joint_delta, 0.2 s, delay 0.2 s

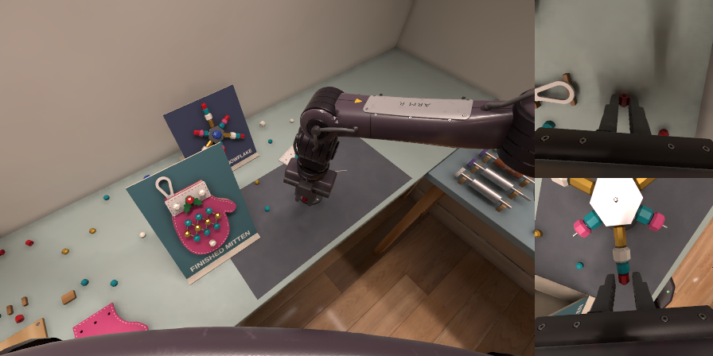R joints 88 23 -108 89 -71 -1 -3, 485 -83 916, 0 1 -100, -37 -93 -1, 23. L joints 61 73 -121 36 -39 38 11, 275 748 814, 0 0 -100, 88 47 0, 13. Torso joints 806. Base. Head 2 54. Camera 128 6 1507, 58 1 -82, 3 -100 0

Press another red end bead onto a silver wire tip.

L500500500500500500500487 B500500500
